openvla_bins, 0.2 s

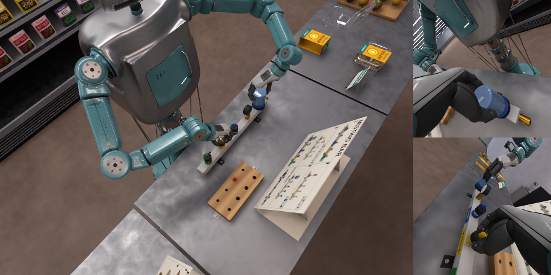R 60 15 1116, 9 53 85, 87 -46 20, 25, tips 14 26 124, 21 67 125, 4 65 125. L 232 -189 1183, 9 52 85, 94 -32 10, 49, tips 17 -13 125, 22 -77 125, 4 -76 125. Base. Camera 1049, -9 -52 -85

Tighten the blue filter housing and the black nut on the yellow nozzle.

129 128 128 134 169 196 27 128 128 128 128 128 128 128 128 128 128 128 128 134 165 187 91 128 128 128 128 128 128 128 128 128 128 128 128
